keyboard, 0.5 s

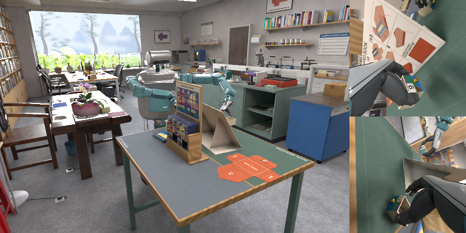R 28 565 1662, -20 91 -37, 87 0 -49, 65, tips 15 7 125, 21 87 125, 4 87 125. L 384 530 1559, 26 91 -34, 79 0 61, 48, tips 15 -15 124, 21 -78 125, 4 -78 125. Base. Camera 628, -1 30 95, 100 3 0

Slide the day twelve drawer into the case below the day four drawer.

R> a8 f32 s13 x8 thumb 0 2 0 index 1 -3 0 middle -1 -3 0 L> x15
